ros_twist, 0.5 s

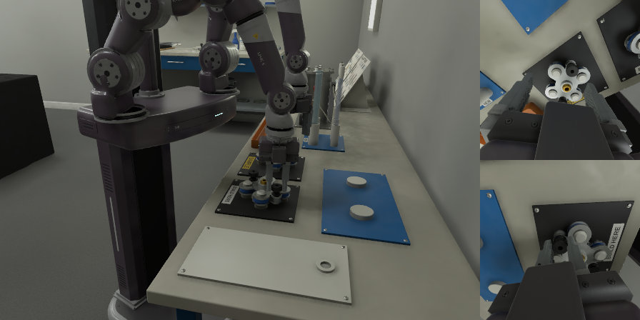R 389 7 62, 0 0 -100, -86 -51 0, 27. L 300 259 118, 0 0 -100, -39 -92 0, 94. Base. Camera 773 -695 447, -54 76 -37, 81 58 1

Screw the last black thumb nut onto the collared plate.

right_twist: {linear: {x: -0.001, y: -0.001, z: -0.001}, angular: {x: 0.00, y: 0.00, z: -2.22}}
right_gripper: {position: 0.015}
left_twist: {linear: {x: 0.000, y: 0.000, z: 0.000}, angular: {x: 0.00, y: 0.00, z: 0.00}}
left_gripper: {position: 0.094}
cmd_vel: {linear: {x: 0.000, y: 0.000}, angular: {z: 0.000}}
